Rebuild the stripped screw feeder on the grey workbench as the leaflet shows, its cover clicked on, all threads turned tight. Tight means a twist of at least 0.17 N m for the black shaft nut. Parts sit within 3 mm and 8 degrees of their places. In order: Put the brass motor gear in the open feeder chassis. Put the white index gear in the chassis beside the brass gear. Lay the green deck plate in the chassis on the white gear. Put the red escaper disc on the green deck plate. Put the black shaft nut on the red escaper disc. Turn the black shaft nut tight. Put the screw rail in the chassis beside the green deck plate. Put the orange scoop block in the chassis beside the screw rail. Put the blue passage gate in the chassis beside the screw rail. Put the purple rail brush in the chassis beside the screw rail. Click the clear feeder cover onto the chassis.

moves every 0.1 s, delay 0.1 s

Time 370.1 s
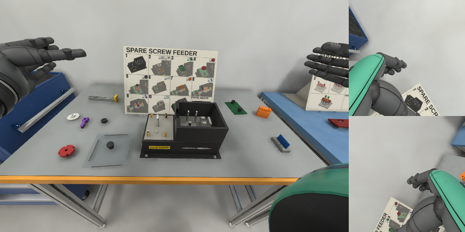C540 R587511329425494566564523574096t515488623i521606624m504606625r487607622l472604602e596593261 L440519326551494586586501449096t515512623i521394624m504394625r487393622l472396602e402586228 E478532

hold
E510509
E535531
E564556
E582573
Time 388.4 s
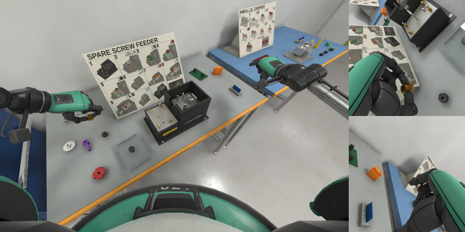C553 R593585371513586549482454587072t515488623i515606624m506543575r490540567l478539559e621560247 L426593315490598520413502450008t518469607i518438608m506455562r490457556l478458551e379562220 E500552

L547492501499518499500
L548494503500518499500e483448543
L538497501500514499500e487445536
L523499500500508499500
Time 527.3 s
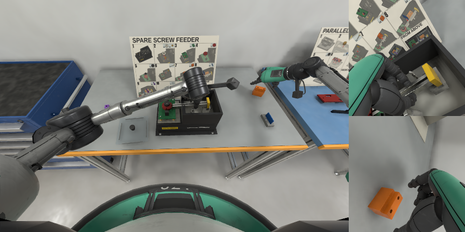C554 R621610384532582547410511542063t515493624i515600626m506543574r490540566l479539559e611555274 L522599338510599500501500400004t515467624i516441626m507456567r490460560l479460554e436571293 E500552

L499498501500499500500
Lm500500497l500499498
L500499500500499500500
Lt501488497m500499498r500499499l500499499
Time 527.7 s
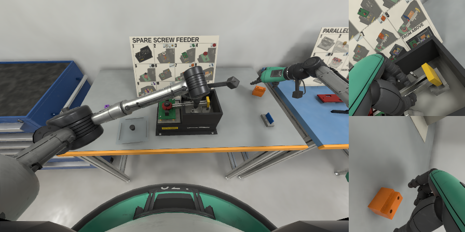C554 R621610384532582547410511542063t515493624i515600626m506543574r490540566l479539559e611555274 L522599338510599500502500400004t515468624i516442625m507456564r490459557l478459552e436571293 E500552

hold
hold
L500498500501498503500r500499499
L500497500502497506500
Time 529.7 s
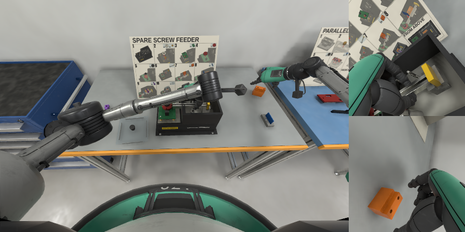C554 R621610384532582547410511542063t515493624i515600626m506543574r490540566l479539559e611555274 L523601338495600503504503400004t515467624i516441625m507455563r490457556l478458551e443568295 E500552

L500501500
Lt502488497
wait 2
R501503501t500506500i500497500 Lt501494498i501505498
R501507502t500512500i500491500 Lt500500499i500501500
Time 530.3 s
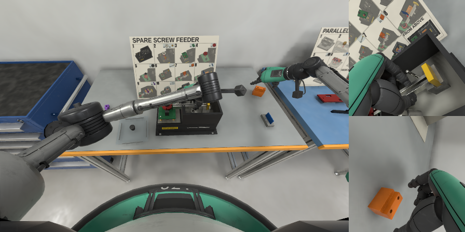C554 R621610384532582547410511542063t515493624i515600626m506543574r490540566l479539559e611555274 L523601338495600503504503400004t515467624i516441625m507455563r490457556l478458551e443569295 E500552

R501508502t500512500i500490500 Lt500501500i500499500
R500508501t500504500i500491499 Lt500502500i500499500
R500509500t500504500i500497500 Lt500502500i500498500
R500509500t500502500i500501500 L500498500t500503500i499497500
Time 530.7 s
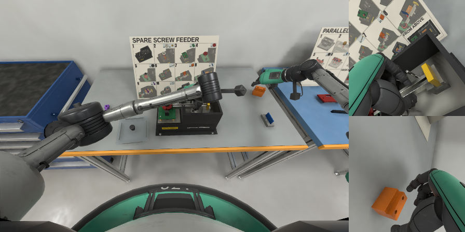C554 R622613384532582547410511542046t515504624i515587625m506543574r490540566l479539559e609557275 L523602338495600503504503400007t515470624i516440626m507455563r490457556l478458551e443569295 E500552

R500507500t500509500i500496500m500500499r500500499 L500494500t500503500i499497500
R500505500t500501500i500498500m500501500r500500501 L499488499t500501500i499496500m500500502r500502503l500500502
Rt500505500i500495500m500500499r500500499 L497482499501499499500m500501507r500502506l501502505e498492505
Rt500497500i500501500m500500501r500500501 L493478500502498498500m500501505r500502506l501503505
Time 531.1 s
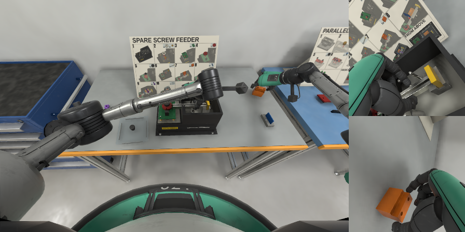C554 R622616384532582547410511542040t515510625i515585626m506544574r490540566l479539559e608558276 L522597338495600504505504400012t515472624i515435626m507456565r490459559l478459553e443567296 E500552

L485480501505495495500m500501507r500500503l501502505
L478485502508491492500m500500505r500500502l500500503
L472490503510489491500m499500505r500500502l500500502
L470492503511488490500l500500502
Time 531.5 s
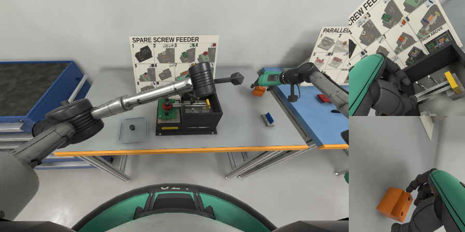C554 R622616384532582547410511542042t515508625i515586626m506544575r490540566l479539559e608558276 L516591339503599512515511402011t515472624i515434626m507457572r490459563l479460558e437567295 E500552

L469493503511488489500r500500502
L468493503511487489500m500500501r500500502
L466494504510486491500e472503488
L464495505509485492500
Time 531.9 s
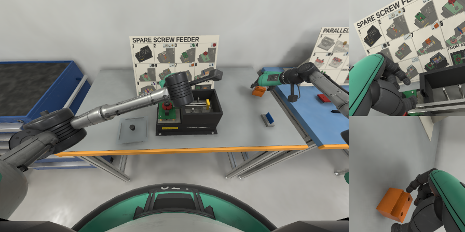C554 R622616384532582547410511542042t515507625i515586626m506544575r490540566l479539559e608558276 L503587341514595529535523409011t515472624i515434626m506457574r490460565l478461560e425571290 E500552

L462496505509485492500
L461497505508484492500
L460497505506483493500
L459498506504482494500e483499489
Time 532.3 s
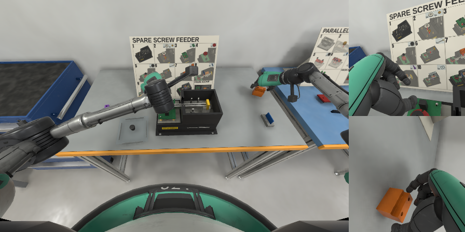C554 R622616384532582547410511542042t515507625i515586626m506544575r490540566l479539559e608558276 L487586344517588544557527422011t515472624i515434626m506457574r490460566l479461560e414572284 E500552

R500500500 L458498507501481495500e485497492
L456499508499480496500e487498492
L455501508499480496500e488500491
L455501508499480496500e488499491
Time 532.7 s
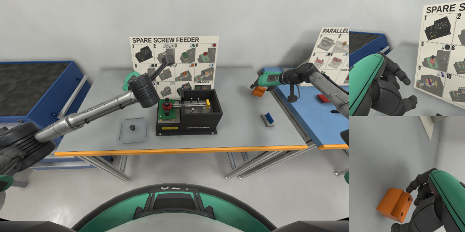C554 R622616384532582547410511542042t515507625i515586626m506544575r490540566l479539559e608558276 L469585347510587549578524442011t515472624i515434626m506457574r490460566l479461560e407572280 E500552

L456503507499481495500e489499491
L456504507498481495500e490499492
L457508507496481496500e492500494
L460511508494482496500e493496497
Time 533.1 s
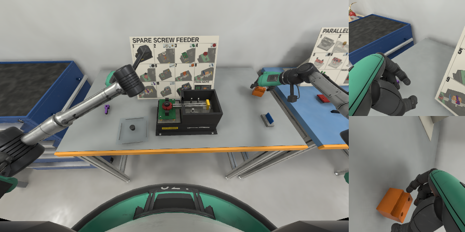C554 R622616384532582547410511542042t515507625i515586626m506544575r490540566l479539559e608558276 L450587350503587549592516465011t515472624i515434626m506457574r490460566l479461560e402572276 E500552

L461514509491484495500e489485502
L462515509489484495500e489481504
L463518508488485495500e494488503
L465520507488486494500e499497502
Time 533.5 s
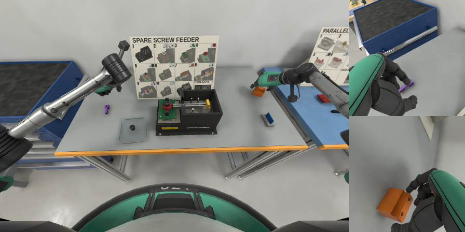C554 R622616384532582547410511542042t515507625i515586626m506544575r490540566l479539559e608558276 L433594354499593537599507487011t515472624i515434626m506457574r490460566l479461560e398567276 E500552

L467524507487487494500e502501503
L469527507486488494500
L470528508485488493500
L471529507486489493500
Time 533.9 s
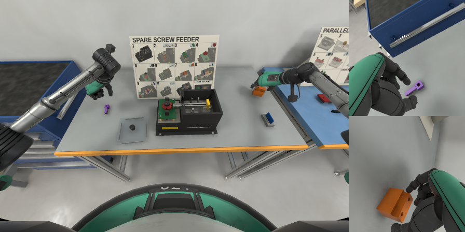C554 R622616384532582547410511542042t515507625i515586626m506544575r490540566l479539559e608558276 L420604356502598518600497505011t515472624i515434626m506457574r490460566l479461560e399566277 E500552

L476529506488490495500
L481527504491493496500
L489521502495496498500
L495515500
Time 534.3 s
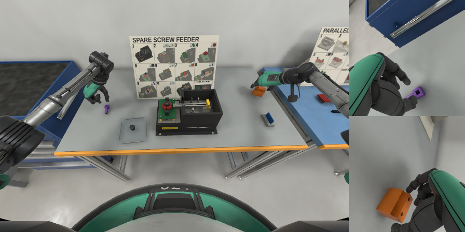C554 R622616384532582547410511542042t515507625i515586626m506544575r490540566l479539559e608558276 L410616358509600502598491519011t515472624i515434626m506457574r490460566l479461560e404567281 E500552

L500508500
hold
hold
Rt500502500i500498500
Rt500504500i500496500
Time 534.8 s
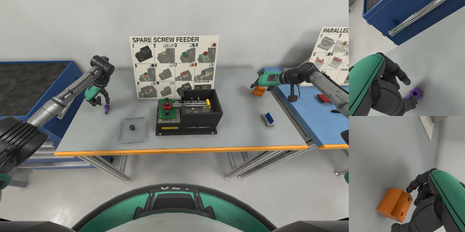C554 R622616384532582547410511542042t515507625i515586626m506544575r490540566l479539559e608558276 L410619358508600502598492519011t515472624i515434626m506457574r490460566l479461560e405568281 E500552

Ri500496500
Rt500504500i500496500
Rt500503500i500495500
Rt500503500
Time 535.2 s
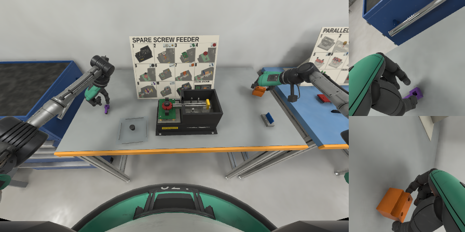C554 R622616384532582547410511542036t515512625i515581626m506544575r490540566l479539559e608558276 L410619358508600502598492519011t515472624i515434626m506457574r490460566l479461560e405568281 E500552

Rt500503500i500495500
Rt500504500i500495500
Rt500499500i500495500
Rt500504499i500495499m500500499r500500499
Rt500513498i501487497m500500497r500500497l500500498
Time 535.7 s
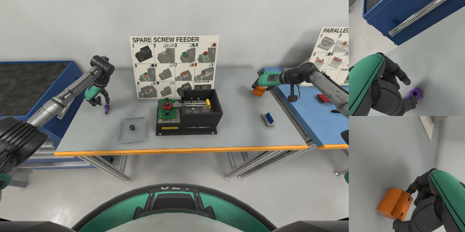C554 R622616384532582547410511542032t515513625i515576626m506544575r490540566l479539559e608558276 L410619358508600502598492519011t515472624i515434626m506457574r490460566l479461560e405568281 E500552

Rt501523496i502480495
Rt501524496i502479495m500500497r500500497l501500497
R500495499t502525495i503478495m500500497r500500497
R499489499m500500497r500500497l501501498
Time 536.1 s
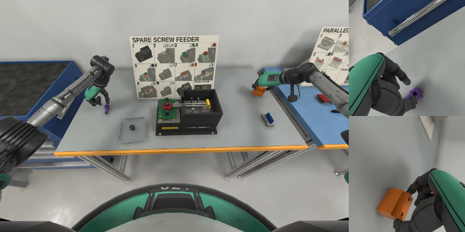C554 R622616384532582547410511542029t515515624i515575625m506544571r490540563l479539557e608558276 L410619358508600502598492519011t515472624i515434626m506457574r490460566l479461560e405568281 E500552

R494480497500499500500i503477495m500500497r500500497l500500498
R488472495m500500497r500500497l500500498
R480464491500498500500
R473458488500496500500m500500497r500501497l500501498
